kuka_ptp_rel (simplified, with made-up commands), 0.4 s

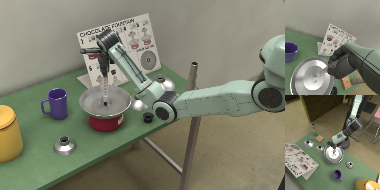R joints -17 50 80 -32 -103 39, 789 121 301, 3 -3 -100, 80 -60 4, 13, tips 20 39 148, 31 69 149, 8 73 150, -14 52 67. Torso joints 741. Camera -256 853 1128, 59 -54 -60, -65 -76 5

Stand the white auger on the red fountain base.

PTP_REL {A1 -0.03, A2 -0.69, A3 -0.20, A4 0.09, A5 0.75, A6 0.50}
GRIP(0.5)
